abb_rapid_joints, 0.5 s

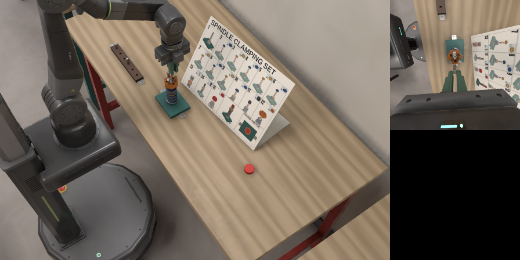R joints 3 17 100 1 64 85, 432 -82 1076, 0 1 -100, 100 3 0, 7. Torso joints 499. Base. Camera -72 -977 2249, 30 46 -83, 83 -55 0
MoveAbsJ [2.9,16.7,99.8,0.7,63.6,85.4], vmax, fine, tool0;
g_MoveTo 7.3;
Set_torso [499.2];
Set_base [0.0,0.0,0.0];

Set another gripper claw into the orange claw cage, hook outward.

MoveAbsJ [3.2,20.1,102.4,0.4,57.6,85.1], vmax, fine, tool0;
g_MoveTo 0.3;
Set_base [0.0,0.1,0.0];
